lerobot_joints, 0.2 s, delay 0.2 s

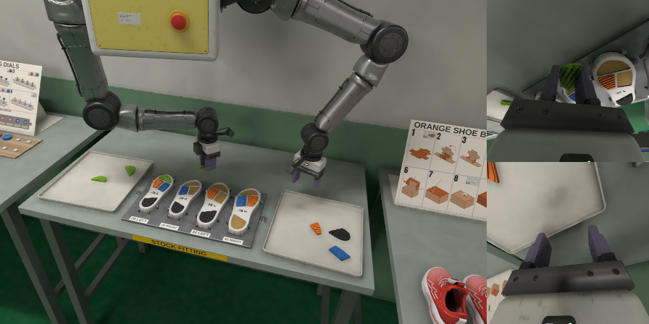R joints 15 75 -109 108 -6 -32 -46, 36 -443 79, 0 0 -100, 57 82 0, 64. L joints 4 2 -83 90 4 -89 24, 116 -101 79, 0 0 -100, -85 -53 0, 29. Torso joints 629. Base. Camera -893 -214 767, 83 -1 -55, 2 -100 5
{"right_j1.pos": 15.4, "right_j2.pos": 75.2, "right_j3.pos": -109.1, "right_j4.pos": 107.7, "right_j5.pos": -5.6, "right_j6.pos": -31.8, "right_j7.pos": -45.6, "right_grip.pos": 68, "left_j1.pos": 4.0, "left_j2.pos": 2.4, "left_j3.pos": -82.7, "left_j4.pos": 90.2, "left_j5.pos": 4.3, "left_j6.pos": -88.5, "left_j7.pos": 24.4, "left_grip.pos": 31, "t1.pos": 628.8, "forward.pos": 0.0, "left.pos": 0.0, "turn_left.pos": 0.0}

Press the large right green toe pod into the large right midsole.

{"right_j1.pos": 15.3, "right_j2.pos": 75.3, "right_j3.pos": -109.1, "right_j4.pos": 107.7, "right_j5.pos": -5.7, "right_j6.pos": -31.8, "right_j7.pos": -45.6, "right_grip.pos": 68, "left_j1.pos": 4.0, "left_j2.pos": 2.3, "left_j3.pos": -82.7, "left_j4.pos": 90.1, "left_j5.pos": 4.3, "left_j6.pos": -88.5, "left_j7.pos": 24.4, "left_grip.pos": 20, "t1.pos": 628.8, "forward.pos": -7.7, "left.pos": -32.8, "turn_left.pos": -7.8}
